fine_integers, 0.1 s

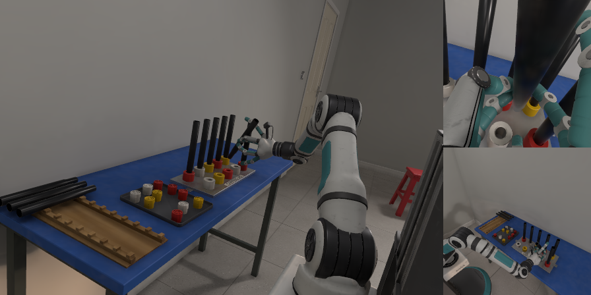R 553 -563 151, 99 -1 -11, -7 -81 -59, 77, tips 0 -17 143, 97 -32 140, 21 11 149, -58 80 142, -13 -3 146. Base. Camera 46 652 475, 42 -87 -26, -87 -47 17
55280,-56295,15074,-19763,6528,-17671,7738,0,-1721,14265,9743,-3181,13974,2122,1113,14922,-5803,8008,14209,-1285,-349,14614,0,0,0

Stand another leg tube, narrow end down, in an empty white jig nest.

55280,-56312,15070,-19761,6528,-17671,6211,0,-1235,14009,9746,-3189,13968,1307,184,14406,-5795,7974,14223,-848,-301,14421,19,3,3
